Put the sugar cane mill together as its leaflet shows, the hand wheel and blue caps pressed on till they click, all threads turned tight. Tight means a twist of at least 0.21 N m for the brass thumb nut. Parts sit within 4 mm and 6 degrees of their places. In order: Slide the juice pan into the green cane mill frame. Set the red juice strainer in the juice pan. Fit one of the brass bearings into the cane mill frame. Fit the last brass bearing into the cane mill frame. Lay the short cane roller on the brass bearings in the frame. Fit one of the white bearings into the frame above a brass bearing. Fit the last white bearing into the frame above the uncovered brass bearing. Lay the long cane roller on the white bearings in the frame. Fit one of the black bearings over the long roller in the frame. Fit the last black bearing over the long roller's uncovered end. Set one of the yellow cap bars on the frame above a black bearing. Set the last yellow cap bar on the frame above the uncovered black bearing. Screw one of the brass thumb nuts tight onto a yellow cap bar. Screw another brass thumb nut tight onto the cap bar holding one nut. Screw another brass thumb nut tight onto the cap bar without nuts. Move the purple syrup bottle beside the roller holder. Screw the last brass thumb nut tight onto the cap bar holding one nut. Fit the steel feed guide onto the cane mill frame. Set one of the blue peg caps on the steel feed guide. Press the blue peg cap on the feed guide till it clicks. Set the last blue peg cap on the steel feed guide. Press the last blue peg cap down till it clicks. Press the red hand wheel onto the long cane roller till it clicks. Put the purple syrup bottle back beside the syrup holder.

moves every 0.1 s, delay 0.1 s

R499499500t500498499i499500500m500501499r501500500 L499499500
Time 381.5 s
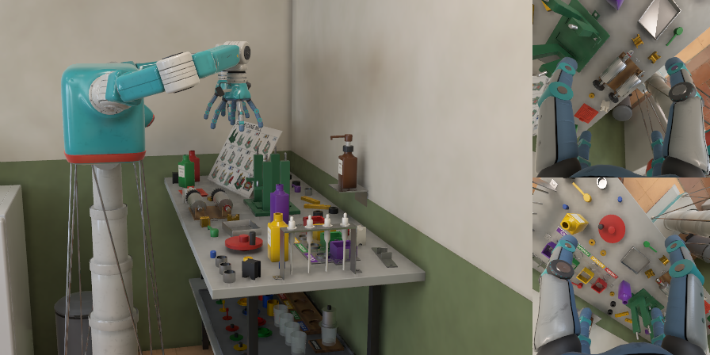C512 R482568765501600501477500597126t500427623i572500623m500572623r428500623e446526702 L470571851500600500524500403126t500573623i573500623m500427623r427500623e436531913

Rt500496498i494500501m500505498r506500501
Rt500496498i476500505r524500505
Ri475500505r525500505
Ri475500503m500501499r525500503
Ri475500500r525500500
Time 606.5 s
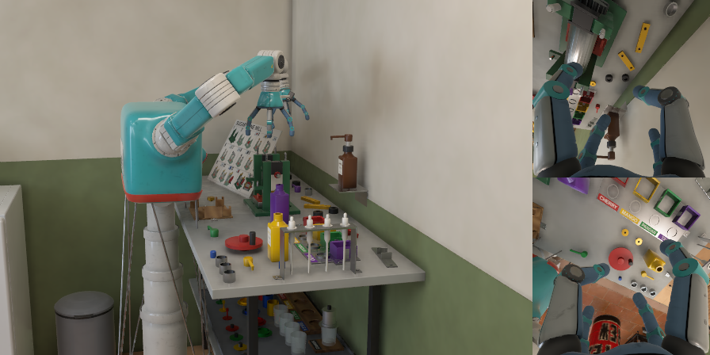C512 R507575771500600500497500400046t500472623i566500623m500531624r434500623e471541712 L526581894524595481509517598045t500529623i566500623m500470623r434500623e463551953

L506499504501502500500 B500500500
L514500508503506500500
L522506511505510501500
L526515514506514501500
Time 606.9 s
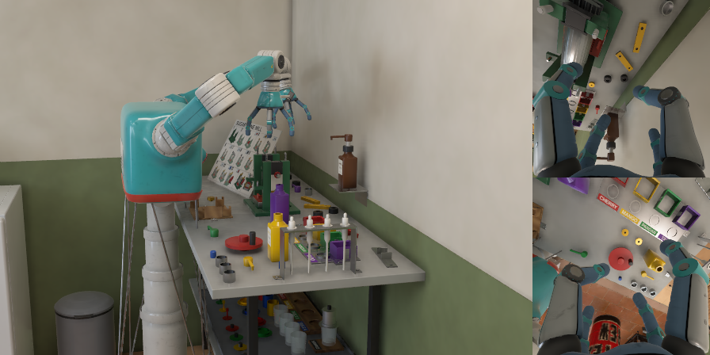C512 R507575771500600500497500400046t500472623i566500623m500531624r434500623e471541712 L532583897522596483517513598045t500529623i566500623m500470623r434500623e466552950

L522530513507517502500
L516543510507518502500
L512551507507519502500
L509555505507520502500
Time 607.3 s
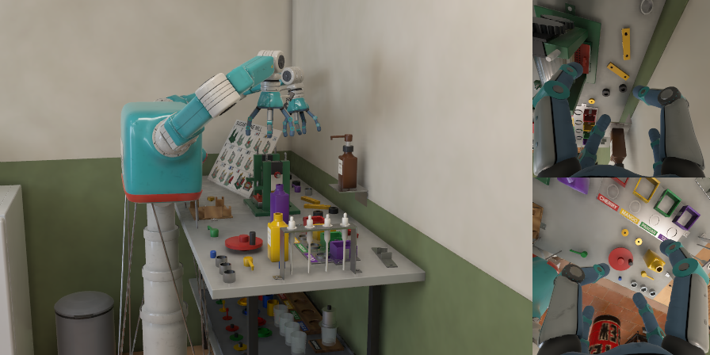C512 R507575772500600500497500400046t500472623i566500623m500531624r434500623e471541712 L539597902515598487538506592045t500529623i566500623m500470623r434500623e471561946

L508556504506520502500
L509557504506519503500
L509557504506519503500
L509556504505520503500
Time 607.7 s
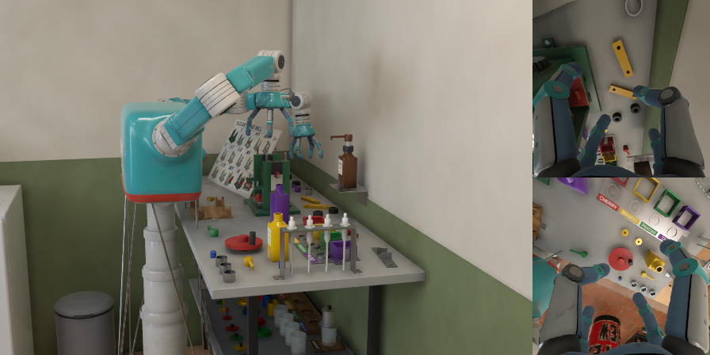C512 R507575772500600500497500400046t500472623i566500623m500531624r434500623e471541712 L543623904508599493563500577045t500529623i566500623m500470623r434500623e475573941

L508554505505519503500
L507549504505517503500
L505537503503514503500
L503523502502509502500
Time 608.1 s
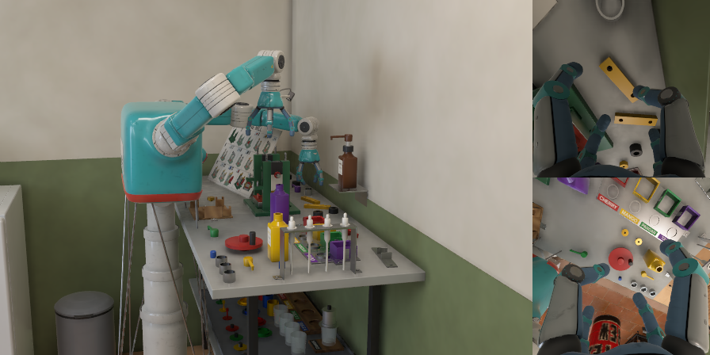C512 R507575772500600500497500400046t500472623i566500623m500531624r434500623e471541712 L546646906501600499582500558045t500529623i566500623m500470623r434500623e479584932

L502510501
L500502500
hold
hold
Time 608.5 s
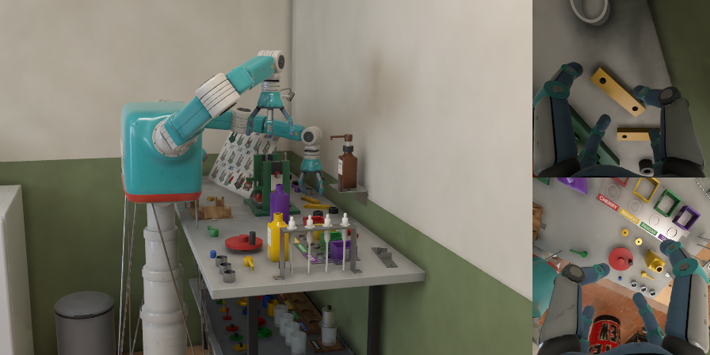C512 R507575771500600500497500400046t500472623i566500623m500531624r434500623e471541712 L547650907500600500585500553045t500529623i566500623m500470623r434500623e479586930

L499502499
L499507499
L498513498
L499516499
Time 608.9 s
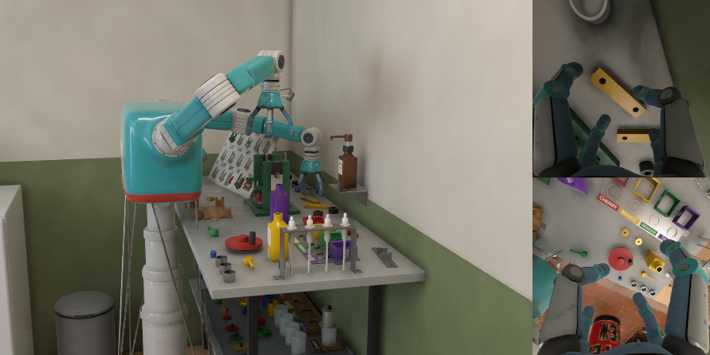C512 R507575771500600500497500400046t500472623i566500623m500531624r434500623e471541712 L547653906500600500585500553045t500529623i566500623m500470623r434500623e479588929

L499515499
L499512499
L499506500
hold
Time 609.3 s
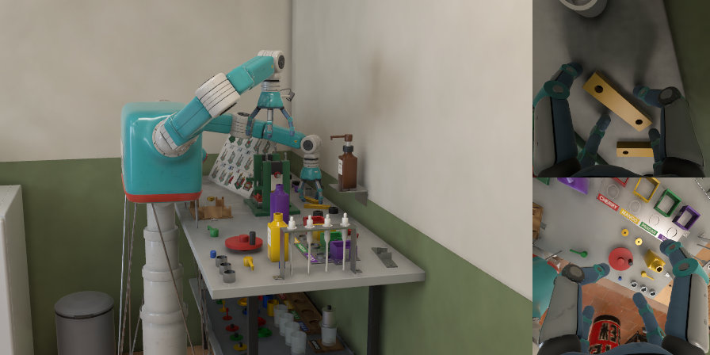C512 R507575771500600500497500400046t500472623i566500623m500531624r434500623e471541712 L547659906500600500585500553045t500528623i566500623m500470623r434500623e479591927

Lt500499500
Lt500499499m500499500
Lt500495500i495500500m500504500r504500500
Lt500495500m500505500r505500500
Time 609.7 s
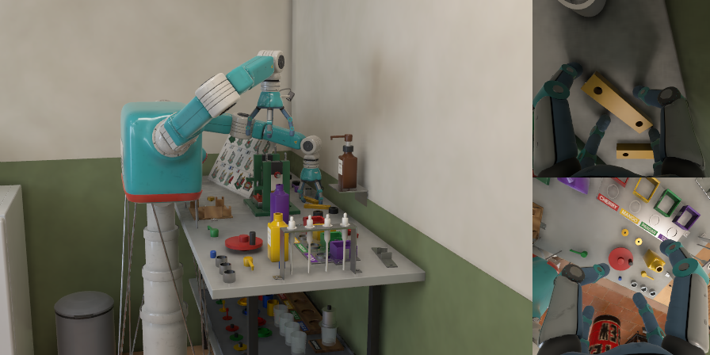C512 R507575771500600500497500400046t500472623i566500623m500531624r434500623e471541712 L547659906500600500585500553044t500528623i566500623m500470623r434500623e479591927

Lt500495500i495500500
Lt500495500i495500500m500505500r504500500
Lt500495500i495500500m500505500r504500500
Lt500495500i495500500m500505500r505500500
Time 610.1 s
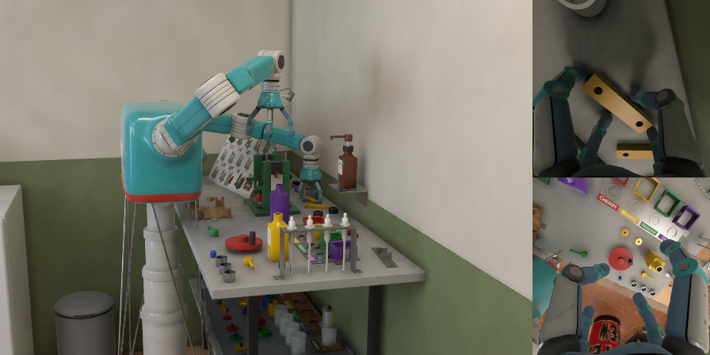C512 R507575771500600500497500400046t500472623i566500623m500531624r434500623e471541712 L547659906500600500585500553032t500521623i559500623m500475623r440500623e479591927

Lt500495500i495500500m500505500r505500500
Lt500495500i495500500m500505500r505500500
Lt500495500i499500500m500505500r505500500
L499500499500501500500t500500499m500505500r505500500
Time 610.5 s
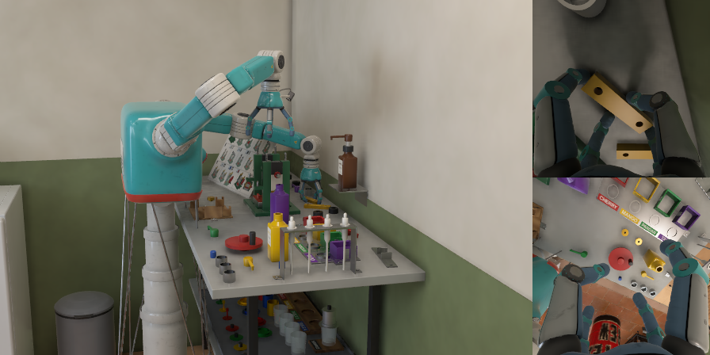C512 R507575771500600500497500400046t500472623i566500623m500531624r434500623e471541712 L547659906500600500585500553024t500517623i556500623m500480623r444500623e479591927

Lt500501499m500505500r499500500
Lt500493497i489500501m500509497r510500501
Lt500481490i469500497m500522487r528500497
Lt500472482i453500489m500533474r546500489
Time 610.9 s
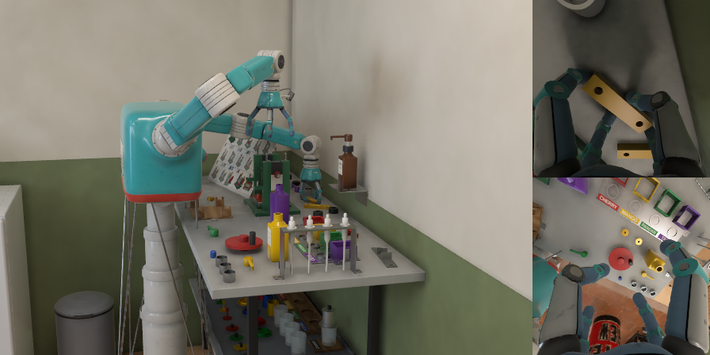C512 R507575771500600500497500400046t500472623i566500623m500531624r434500623e471541712 L547659906500600500585500552019t500516623i555500623m500483623r446500623e479591927

Lt500471480i450500486m500536470r549500486
hold
Lm500535471
hold
Lt500473481i451501486
L500498500
L500495500
L500491500
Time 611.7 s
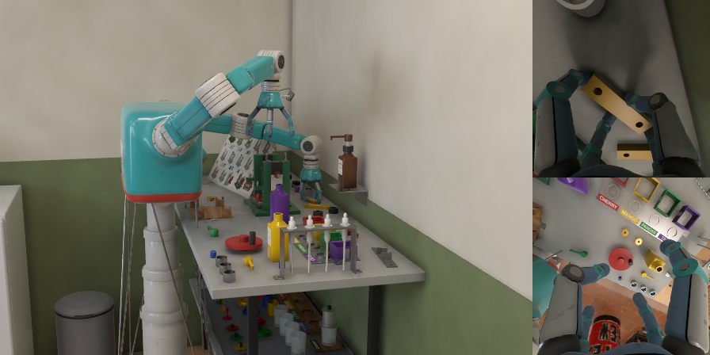C512 R507575772500600500497500400046t500472623i566500623m500531624r434500623e471541712 L547659906500600500585500552017t500515622i554500623m500484622r447500623e479591927

L499484500
L499480500
L499482500
L499487499
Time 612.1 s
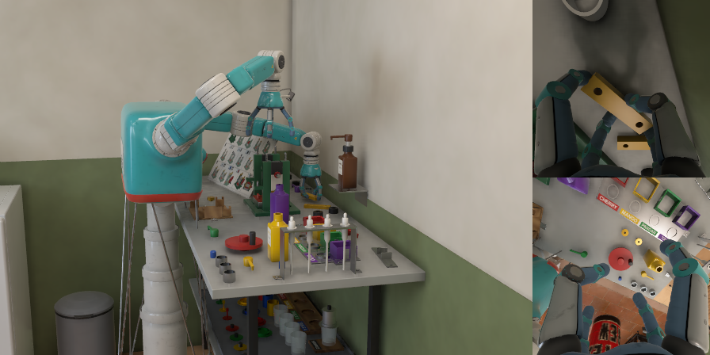C512 R507575772500600500497500400046t500472623i566500623m500531624r434500623e471541712 L547653906500600500585500552017t500515622i554500623m500484622r447500623e479587929

hold
L499496500
Li451501486m500535472r548501486
Li451501486r548501486
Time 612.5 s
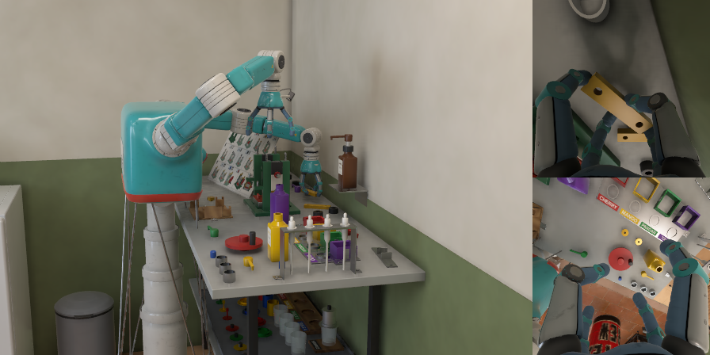C512 R507575772500600500497500400046t500472623i566500623m500531624r434500623e471541712 L547651906500600500585500552017t500515622i554500623m500484622r447500623e479586930

L499497499500501500500i451501486r548501486
L496490499500506500500i451501486r548501486
L491480498500513500500i451502486r548502486
L486465498500524499500i451502486r548502486
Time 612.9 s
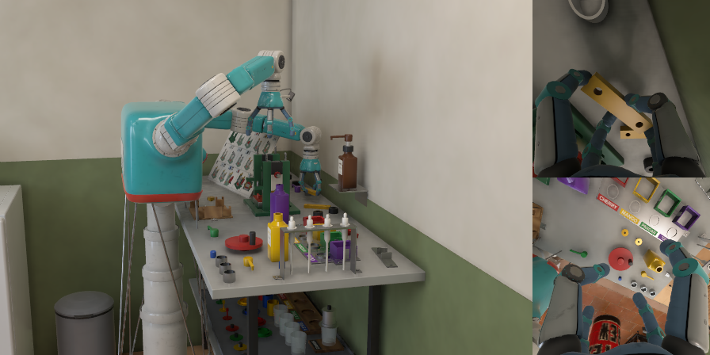C512 R507575772500600500497500400046t500472623i566500623m500531624r434500623e471541712 L545648906500600500590500544017t500515622i554500623m500484622r447500623e479584932

L481453497500533499500i451502486r548502486
L478445497500539499500i451502486r548502486
L477444496500540499500i451502486r548502486
L477444497501541499500t500474482i451502486r548502486
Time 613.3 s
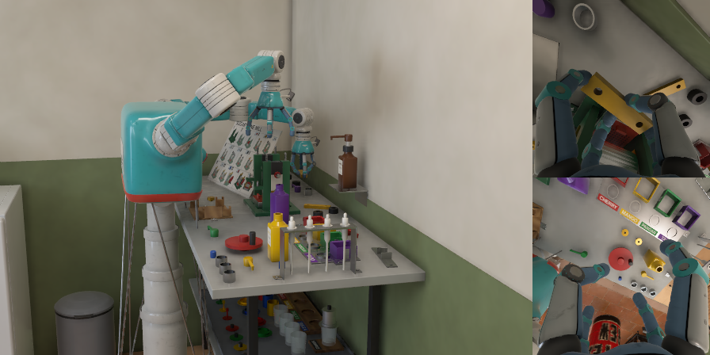C512 R507575772500600500497500400046t500472623i566500623m500531624r434500623e471541712 L537626904502600500600498491017t500515622i554500623m500484622r447500623e474572943

L476443496501542500500i451502486m500535473r548502486
L474446496501542500500i451502486r548502486
L471451495501541500500i451502486r548502486
L463463494501541500500i452502486r548502486
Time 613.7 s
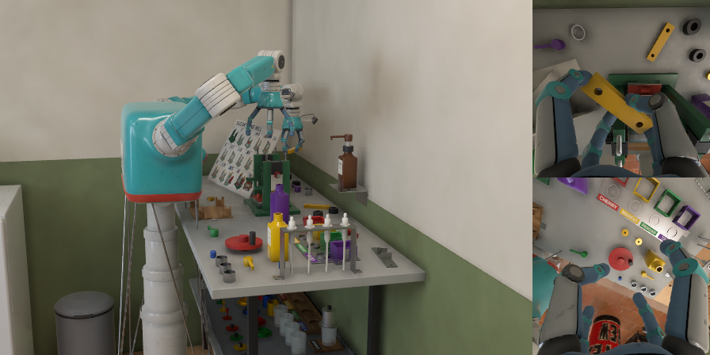C512 R507575771500600500497500400046t500472623i566500623m500531624r434500623e471541712 L526604903502600500576498435017t500515622i554500623m500484622r447500623e470561948

L456477493501541500500i452502486r548502486
L454491493501537500500i452502486r548502486
L458500493500530500500i452502486r548502486
L471504495500519500500i452502486r548502486
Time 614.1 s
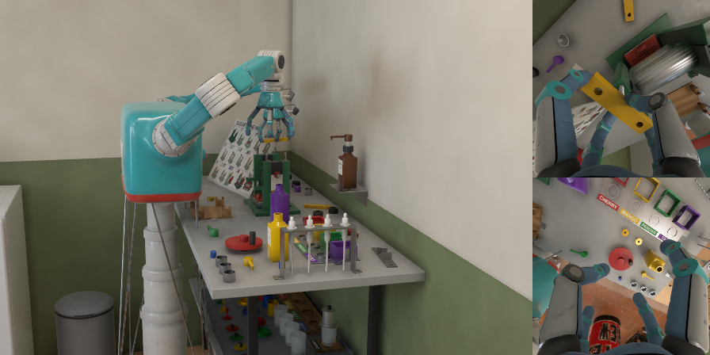C512 R507575772500600500497500400046t500472623i566500623m500531624r434500623e471541712 L506599899504600500527499404017t500515622i554500623m500484622r447500623e463559956

L485504497500510500500i452503486r548503486
L494503499i452503486r548503486
L498500500i452503486r548503486
Li452503486m500534473r548503486
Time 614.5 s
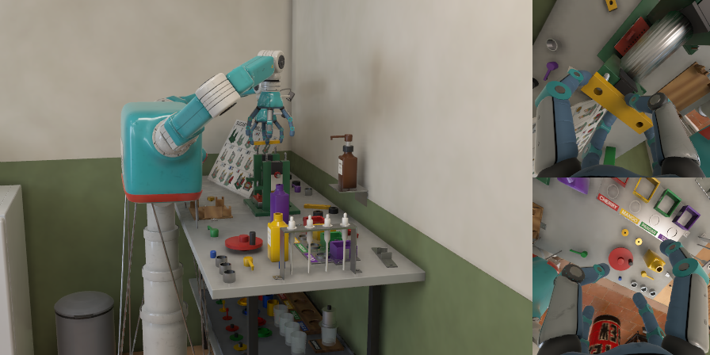C512 R507575772500600500497500400046t500472623i566500623m500531624r434500623e471541712 L504601899504600500522499402017t500515622i554500623m500484622r447500623e462560958

Li452503486r548503486
Li452503486r548503486
L499499498499500500500i452503486r548503486
L499501497498499501500i452503486r548503486
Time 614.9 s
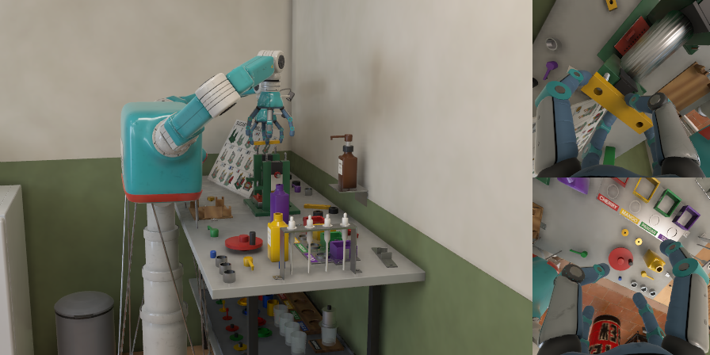C512 R507575772500600500497500400046t500472623i566500623m500531624r434500623e471541712 L504601899503600499522499403017t500515622i554500623m500484622r447500623e462560958

L499504498i452503486r547503486
L499506499t500474483i452503486r547503486
L499507499i452503486r547503486
L499506500i452503487r547503487
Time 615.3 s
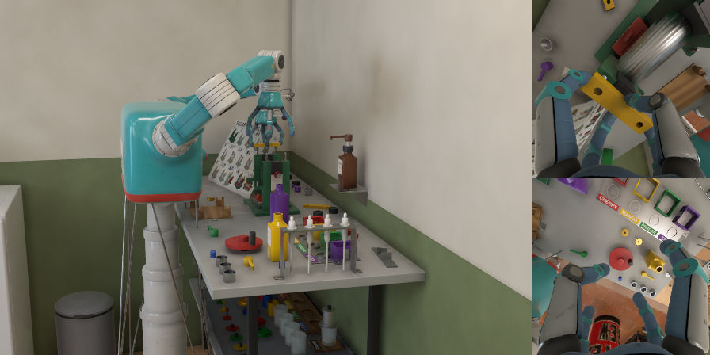C512 R507575771500600500497500400046t500472623i566500623m500531624r434500623e471541712 L504604898502600498523498403017t500515622i554500623m500484622r447500623e462562958

L499503500i452503487r547503487
Li452503486m501534474r547503486
Li452503486r547504486
Li452504486r547504486
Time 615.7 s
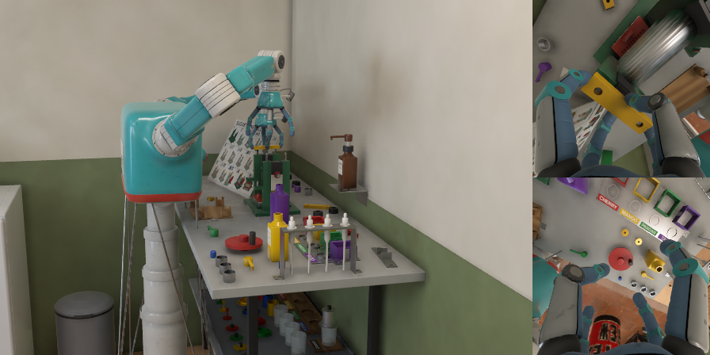C512 R507575772500600500497500400046t500472623i566500623m500531624r434500623e471541712 L504605898502600498523498403017t500515622i554500623m500484622r447500623e462562958

L499499500i452504486r547504486
L499503500499500500500i452504486r547504486
L499507500i452504486r547504486
L499509500499500501500i452504486r547504486
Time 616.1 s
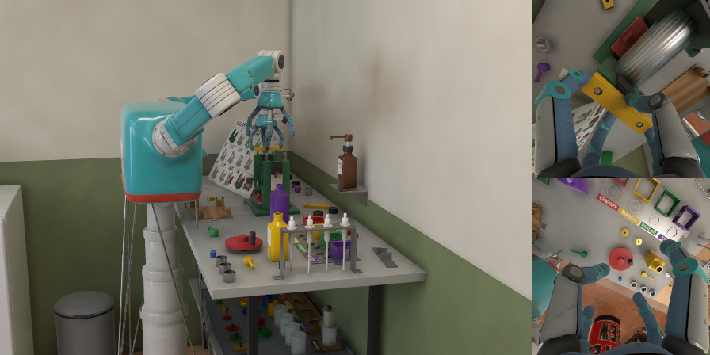C512 R507575772500600500497500400046t500472623i566500623m500531624r434500623e471541712 L504608898502600497523497403017t500515623i554500623m500484622r447500623e462564959

L500510500i452504486r547504486
L500507500i452504486r547504486
L499503500i452504486r547504486
Li452504486r547504486
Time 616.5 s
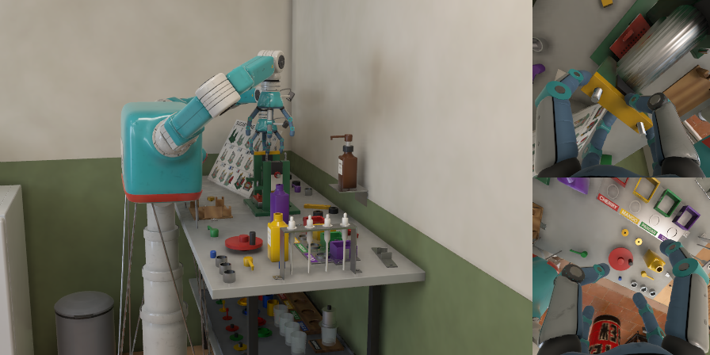C512 R507575772500600500497500400046t500472623i566500623m500531624r434500623e471541712 L504611898501600497523497403017t500515623i554500623m500484622r447500623e462566959

Li452504486m501534475r547504487
Li452504486r547504487
Li452504486r547504487
Lt500488492i474503498m500519488r525503498
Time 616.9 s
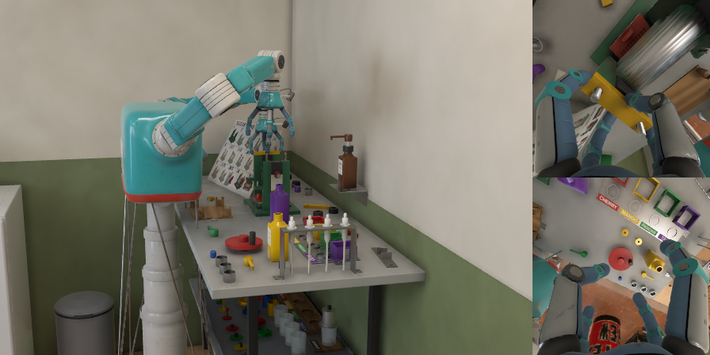C512 R507575771500600500497500400046t500472623i566500623m500531624r434500623e471541712 L504611898501600497523497403017t500515623i554500623m500484622r447500623e462566959

Lt500513499i509500500m500493499r489500499
Lt500510497i511500499r487500498
Lt500510496i513500498r485500497
L499500500t500506500i510500498m500490500r490500498
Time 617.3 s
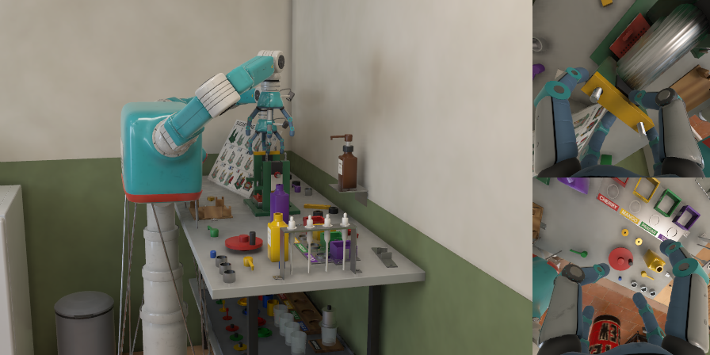C512 R507575772500600500497500400046t500472623i566500623m500531624r434500623e471541712 L504611898501600497523497403032t500524620i562500623m500479621r437500622e462566959

Lt500502503i502500501m500494502r498500501
Lt500499504i498500501r503500502
hold
Li497500501
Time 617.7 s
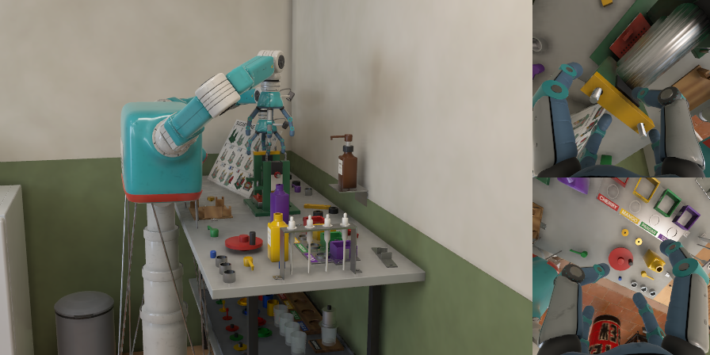C512 R507575772500600500497500400046t500472623i566500623m500531624r434500623e471541712 L504611898501600497523497403039t500526623i564500623m500473623r435500623e462566959

Lm500501500
Lr501500500
hold
hold
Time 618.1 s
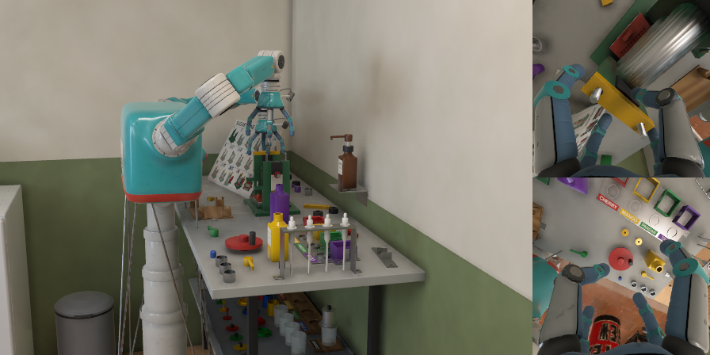C512 R507575772500600500497500400046t500472623i566500623m500531624r434500623e471541712 L504611898501600497523497403038t500525623i563500623m500473623r437500623e462566959

L500491499
L500484499
L499481500
L499483500
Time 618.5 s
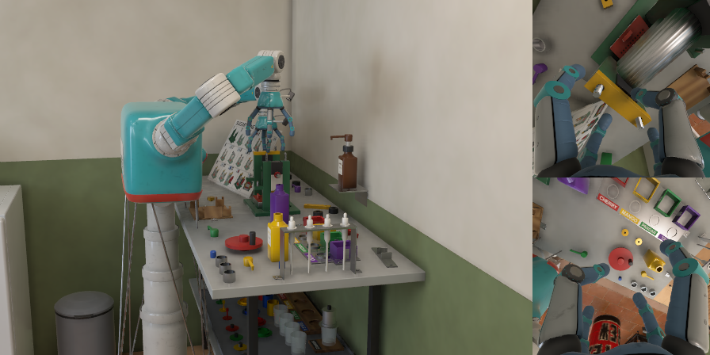C512 R507575771500600500497500400046t500472623i566500623m500531624r434500623e471541712 L504606898501600497523497403038t500525623i563500623m500473623r437500623e462563959

L499489500
L499495500
hold
hold
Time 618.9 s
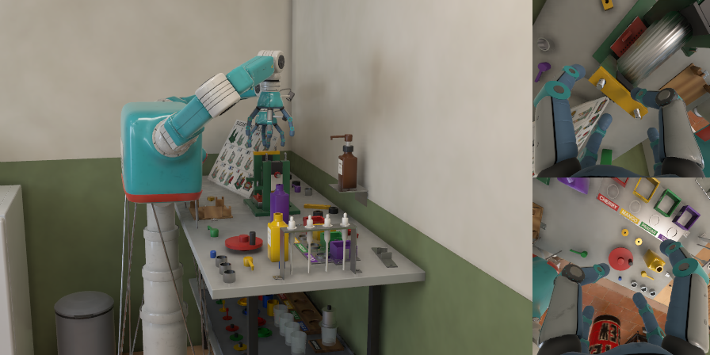C512 R507575772500600500497500400046t500472623i566500623m500531624r434500623e471541712 L504604898501600497523497403038t500525623i563500623m500473623r437500623e462562958

hold
Rt500494502i501500500m500506501r498500500
Rt500479504i503500500m500519503r496500500
Rt500465502i505500500m500533502r494500500
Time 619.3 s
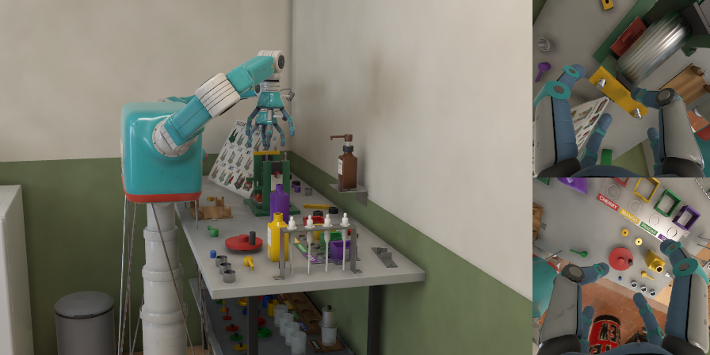C512 R507575772500600500497500400058t500465625i567500623m500537625r432500623e471541712 L504604898501600497523497403038t500525623i563500623m500473623r437500623e462562958

Rt500465499i505500500m500535499r495500500
Rt500474496m500526496
hold
Rt500494498
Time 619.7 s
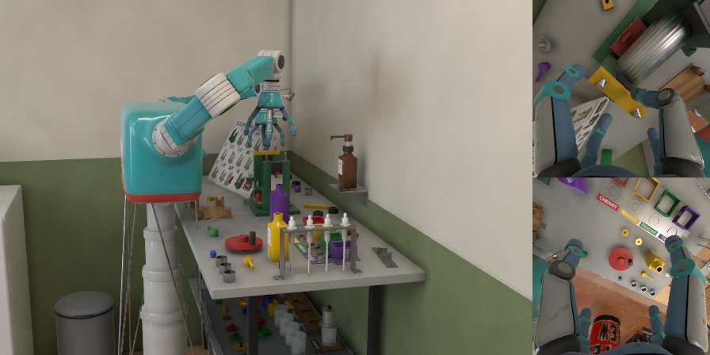C512 R507575772500600500497500400126t500429624i573500623m500572623r427500623e471541712 L504604898501600497523497403038t500525623i563500623m500473623r437500623e462562958

hold
Rt500504500i496500500m500496500r504500500
Rt500506500i487500503r513500503
Rt500506500i475500505m500495500r525500505
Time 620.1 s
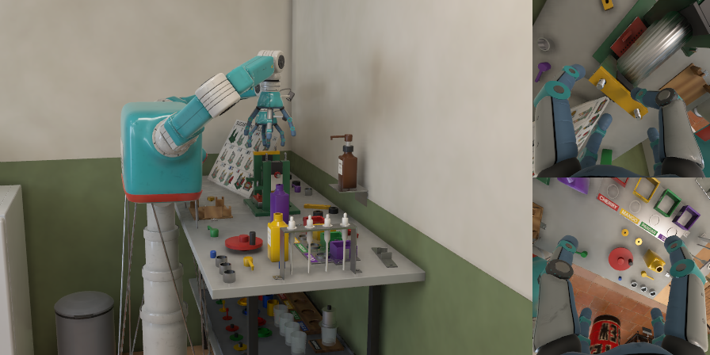C512 R507575772500600500497500400124t500431624i568500624m500569623r432500624e471541712 L504604898501600497523497403038t500525623i563500623m500473623r437500623e462562958

Ri475500504m500497500r525500504
Ri475500502r525500502
Ri482500499r518500499
Ri486500498r514500498
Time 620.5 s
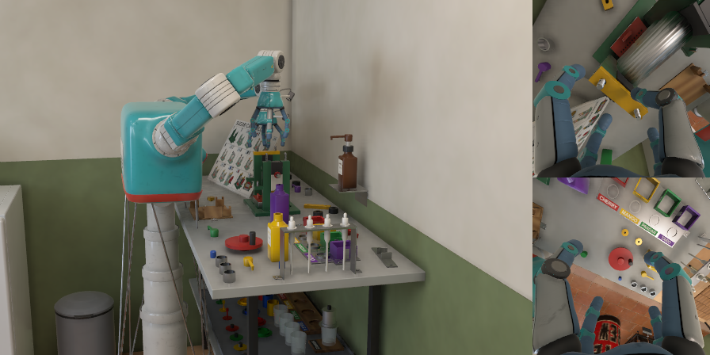C512 R507575772500600500497500400119t500434623i540500627m500566623r459500628e471541712 L504604898501600497523497403038t500525623i563500623m500473623r437500623e462562958

Ri490500497r510500497
Ri492500497r508500497
Rr506500497
Ri497500498
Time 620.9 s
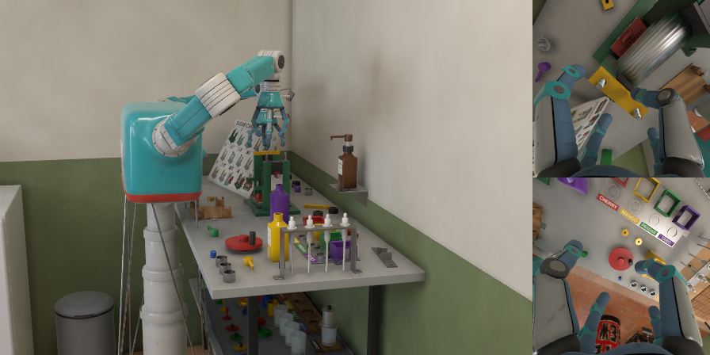C512 R507575772500600500497500400119t500434623i530500624m500566623r470500624e471541712 L504604898501600497523497403038t500525623i563500623m500473623r437500623e462562958

hold
hold
L493494507
L485489515501500500500
L475481527
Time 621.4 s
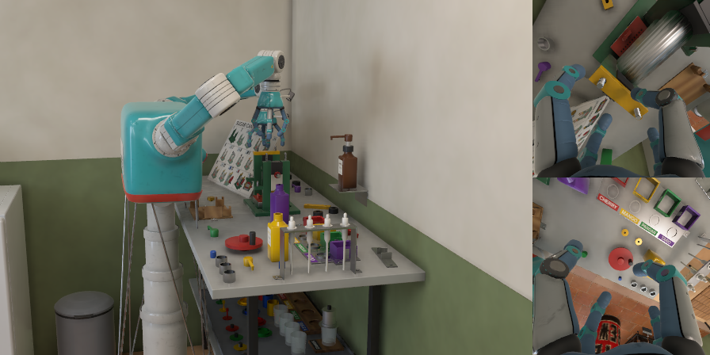C512 R507575771500600500497500400119t500434623i528500623m500566623r472500623e471541712 L502602900501600497523497403038t500525623i563500623m500473623r437500623e459561961

L467475536501500501500
L462471541
L460471542501500501500e450483527
L460471543e446485524
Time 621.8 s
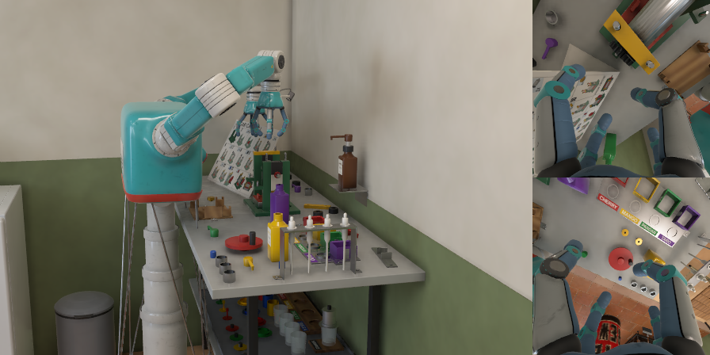C512 R507575772500600500497500400119t500434623i528500623m500566623r472500623e471541712 L488592916501600498523498403038t500525623i563500623m500473623r437500623e441555973

L460470543501500501500
L462471541501500501500
L465473538
L472479530501500501500
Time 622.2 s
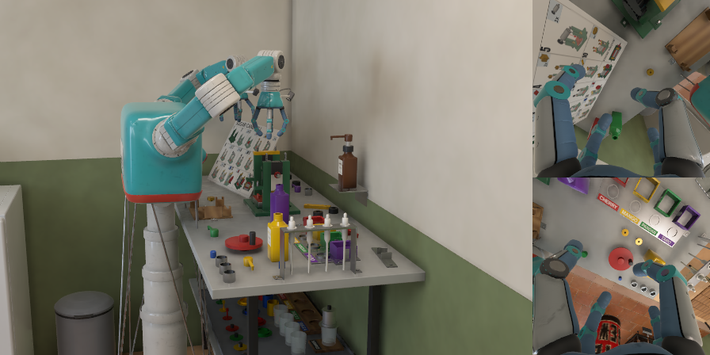C512 R507575772500600500497500400119t500434623i528500623m500566623r472500623e471541712 L472580934501600499523499403038t500525623i563500623m500473623r437500623e418551980

L481485520
L491492510
hold
L500499500
